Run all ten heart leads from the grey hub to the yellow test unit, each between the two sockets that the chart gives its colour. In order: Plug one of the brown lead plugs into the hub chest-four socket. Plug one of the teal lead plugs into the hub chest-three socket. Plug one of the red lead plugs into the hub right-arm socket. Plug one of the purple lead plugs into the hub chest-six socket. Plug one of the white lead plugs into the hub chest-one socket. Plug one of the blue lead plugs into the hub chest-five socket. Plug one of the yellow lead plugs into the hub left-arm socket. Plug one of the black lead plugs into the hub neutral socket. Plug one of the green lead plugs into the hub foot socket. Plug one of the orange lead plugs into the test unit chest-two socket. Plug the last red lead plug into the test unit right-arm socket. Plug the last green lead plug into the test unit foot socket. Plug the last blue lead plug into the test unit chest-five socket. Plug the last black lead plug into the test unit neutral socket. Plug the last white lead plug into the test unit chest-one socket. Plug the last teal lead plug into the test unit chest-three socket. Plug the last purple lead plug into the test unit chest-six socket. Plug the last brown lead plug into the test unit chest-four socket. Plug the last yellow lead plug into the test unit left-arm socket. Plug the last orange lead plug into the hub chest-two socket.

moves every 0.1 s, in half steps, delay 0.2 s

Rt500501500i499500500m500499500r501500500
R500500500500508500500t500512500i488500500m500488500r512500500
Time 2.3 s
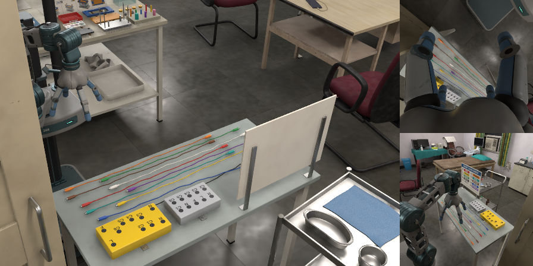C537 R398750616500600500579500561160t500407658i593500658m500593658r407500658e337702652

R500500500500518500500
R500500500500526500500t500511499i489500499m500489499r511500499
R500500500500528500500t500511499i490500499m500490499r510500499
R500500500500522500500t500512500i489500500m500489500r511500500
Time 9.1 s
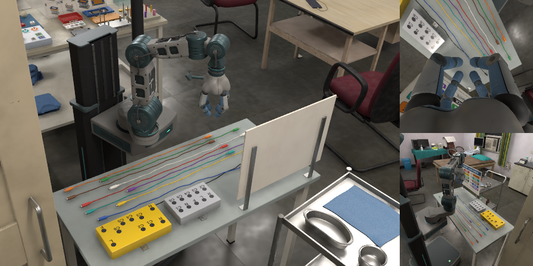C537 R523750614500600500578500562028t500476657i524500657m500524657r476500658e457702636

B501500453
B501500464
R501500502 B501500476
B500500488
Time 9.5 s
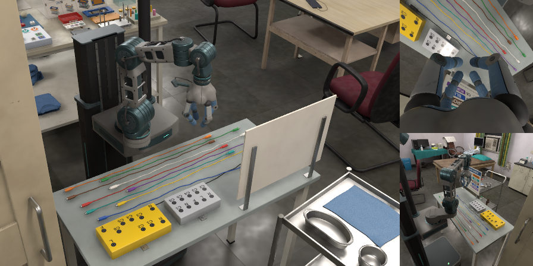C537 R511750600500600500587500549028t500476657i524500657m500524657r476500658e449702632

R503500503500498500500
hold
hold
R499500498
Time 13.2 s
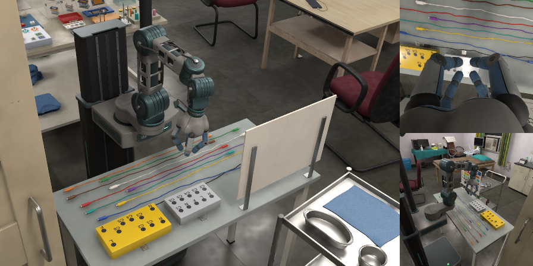C537 R501772584486599502599514494028t500476657i524500657m500524657r476500658e466690636

R470528456473514508500e545502523
R461522461472512511500e542502525
R452518469473510515500e539502524
R443514475476510516500e533502526
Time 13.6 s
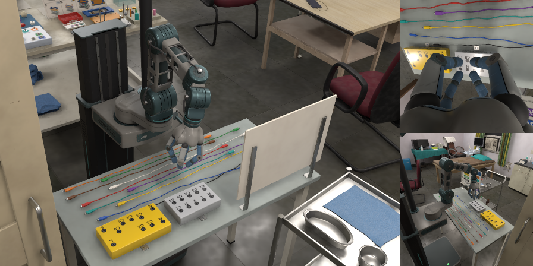C537 R496780575481598489597516479028t500476657i524500657m500524657r476500658e476691640

R435510482477510518500e529502525
R432508490477508519500e525504527
R428504498480506521500e521504526
R426498503482506520500e516504524
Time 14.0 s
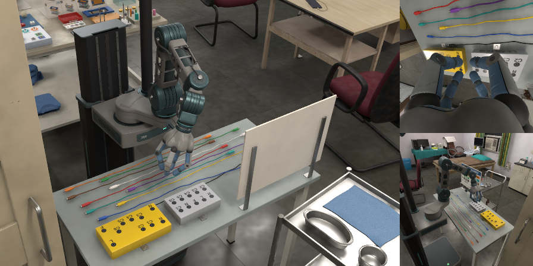C537 R485783569471592475593521469028t500476657i524500657m500524657r476500658e483691644

R427496507484506519500e510502522
R431494510486504520500e508504521
R436494512488504520500e507504519
R441492514490502519500e504504516
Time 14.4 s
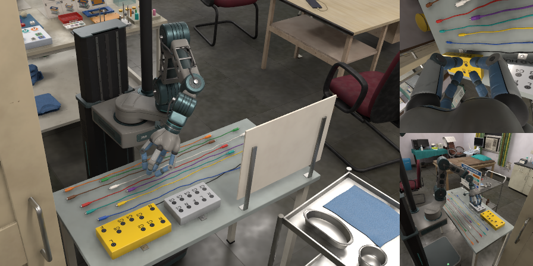C537 R469784569458584466588528462028t500476657i524500657m500524657r476500658e486692649

R446490515491502516500e501502515
R454492514493502516500e502502512
R464494512496502512500e501502508
R474494510497500510500
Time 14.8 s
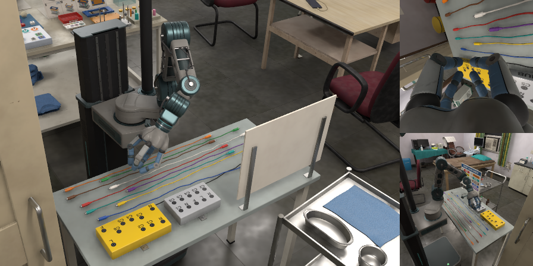C537 R457782572448576461583536458028t500476657i524500657m500524657r476500658e487693653

R481496505
R491498504499500503500
hold
hold
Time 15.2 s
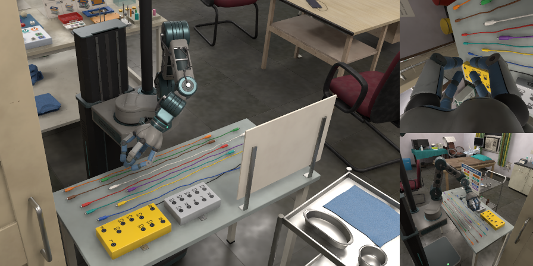C537 R450781574443571459581540457028t500476657i524500657m500524657r476500658e486693654

R500486500492508495500
R497472499480516488500
R492462501469524482500
R486460503465530477500
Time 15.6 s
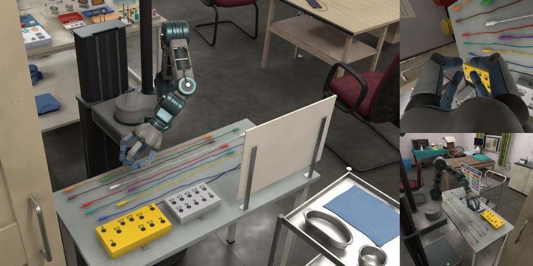C537 R450780574442571459580538454028t500476657i524500657m500524657r476500658e486693655

R478462504465534475500
R469468503465534477500
R463480504465534477500
R461492504465536477500
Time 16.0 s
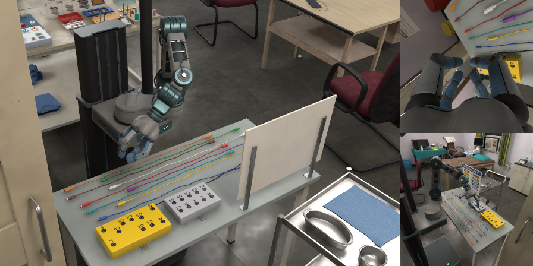C537 R447772575444569454572513432028t500476657i524500657m500524657r476500658e484691663

R460500502465536477500
R461508504465536477500
R463512504465534475500
R464514505465534475500
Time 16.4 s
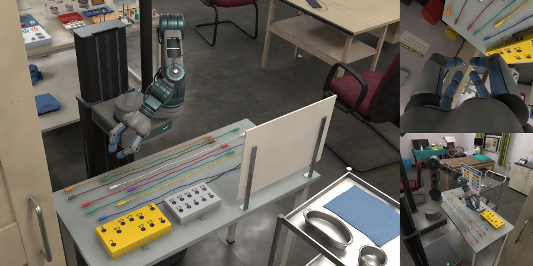C537 R439770575443566451552483416028t500476657i524500657m500524657r476500658e482691666

R465516505467534474500
R467518504467536474500
R467520504467536474500
R468522501467534474500
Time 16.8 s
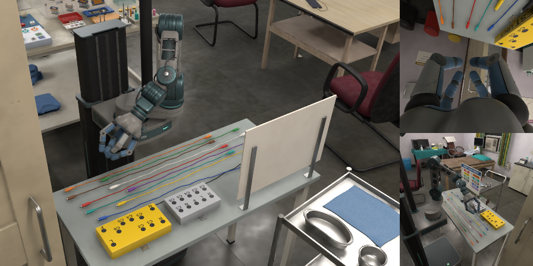C537 R432772576442564449524454415028t500476657i524500657m500524657r476500658e482691665

R469522503467534474500
R469522503467534474500e489506483
R469524503468536474500e487510483
R470524505468536474500e486510480
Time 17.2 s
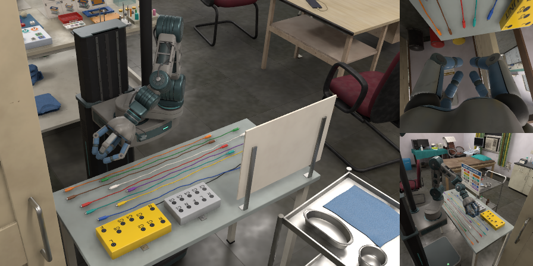C537 R425777577441562449493432427028t500476657i524500657m500524657r476500658e481691661

R470526501468534474500
R470526501468534474500
R472528504468536474500
R471530503468536474500
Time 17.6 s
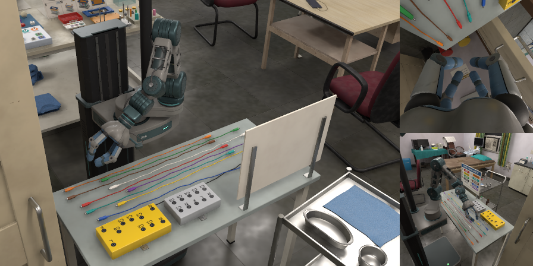C537 R418782577440562450463422450028t500476657i524500657m500524657r476500658e478693656

R471530503468536474500
R469532503470536473500
R471534503470538473500
R471536503468538474500
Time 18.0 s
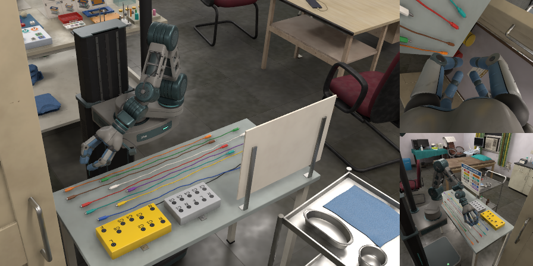C537 R412788578438562451438424481028t500476657i524500657m500524657r476500658e475694650

R471542503468536474500
R471546503471534475500
R477546502481526484500
R484544502491514493500
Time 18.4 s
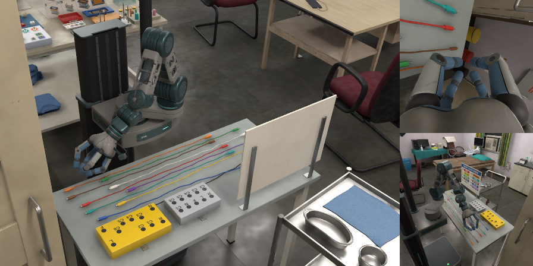C537 R406796579438563454424437516028t500476657i524500657m500524658r476500658e470696641

R492530501497506497500
R496514501
hold
R500500500
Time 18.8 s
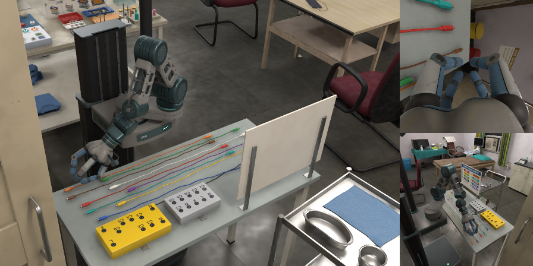C537 R402805579437564456423445532028t500476657i524500657m500524658r476500658e465700633

hold
hold
hold
R493508488
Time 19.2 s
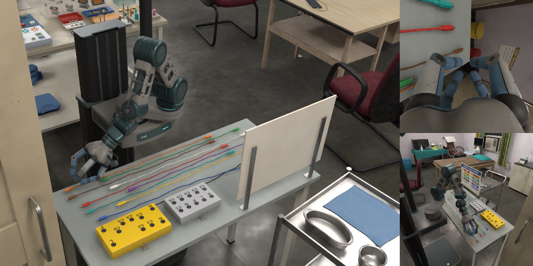C537 R402805579437564456423446532028t500476657i524500657m500524658r476500658e465701633

R485518473
R479534461
R476542460
R482542470
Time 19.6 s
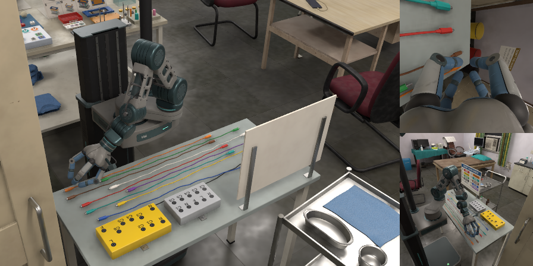C537 R400808576437564457423445532028t500476657i524500657m500524657r476500658e463702630

R492536484
R498524494
R499512498t500504500i495500500m500495500r505500500
R500508500
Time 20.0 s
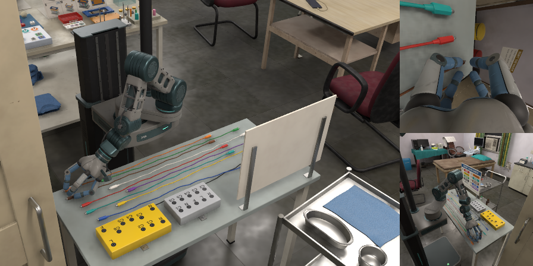C537 R397816570437564457423446532028t500476657i524500657m500524657r476500658e458709620

R500506500t500505500i495500500m500495500r505500500
R500504500t500505500i495500500m500495500r505500500
R500504500t500502499i496500498m500496498r504500498
Rt500503499i495500498m500495498r506500498e502506506
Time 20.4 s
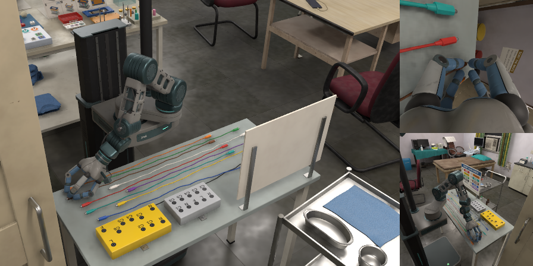C537 R397818570437564456423446532019t500481657i519500658m500519658r481500658e458710619

R500504500t500503499i495500498m500495498
hold
R500504500
Rr504500498
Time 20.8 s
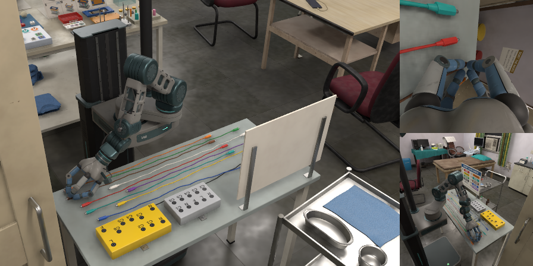C537 R397818570437564456423446532011t500483657i513500656m500513656r484500657e458711619

hold
R500502500
R500498500
R500490500
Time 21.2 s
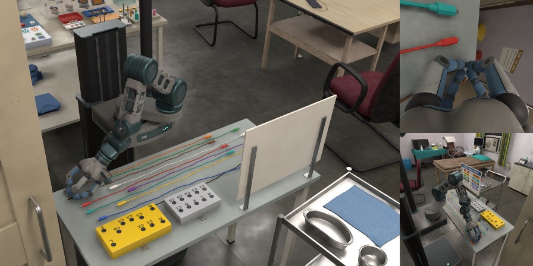C537 R397818570437564456423445532010t500483657i513500656m500512656r484500657e458711619

R500480500
R498470501r503500499
R500466500t500499501i503500502m500503502r497500502
R500476500r497500502
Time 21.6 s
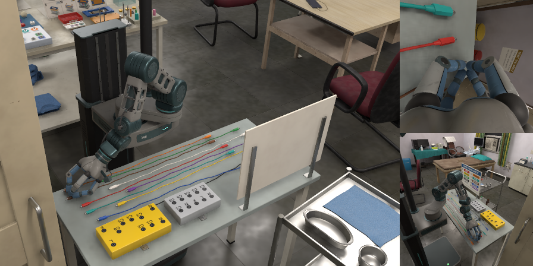C537 R397815570437564456423446532008t500485656i512500656m500513656r487500656e459710621

R500490500
Ri502500501
Rm500501500
hold
R504486505498498501500t500492500i508500500m500509500r492500500
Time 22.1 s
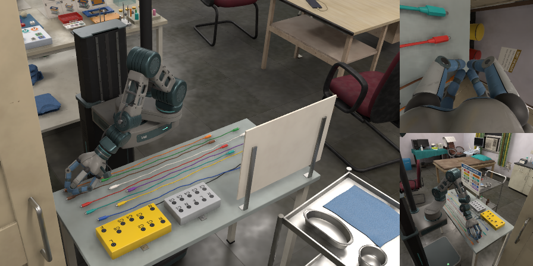C537 R397811570437564457423446532012t500484657i515500657m500515657r484500657e460707624

R511464517496498501500i508500500
R520460531r493500500
R527476541500500500500
R522494534504500499500
